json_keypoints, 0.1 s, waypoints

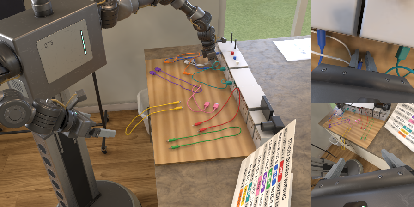R 432 -144 357, 4 75 -66, 100 -6 0, 110. L 280 800 26, 18 15 -97, 66 -75 0, 20. Base. Camera 1078 -603 1028, -52 59 -62, 77 63 -6
{"right": {"points": [426.5, -234.3, 436.6, 367.0, -140.5, 357.3, 496.7, -148.4, 357.2]}, "left": {"points": [258.7, 781.7, 142.8, 293.0, 784.7, 26.1, 266.6, 814.7, 26.0]}, "base": [0.0, 0.0, 0.000]}

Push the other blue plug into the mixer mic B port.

{"right": {"points": [425.6, -235.2, 436.5, 366.8, -140.7, 357.5, 496.5, -149.8, 357.1]}, "left": {"points": [240.8, 764.6, 142.4, 275.4, 768.0, 25.9, 248.9, 798.0, 25.7]}, "base": [1.0, 0.0, 0.000]}
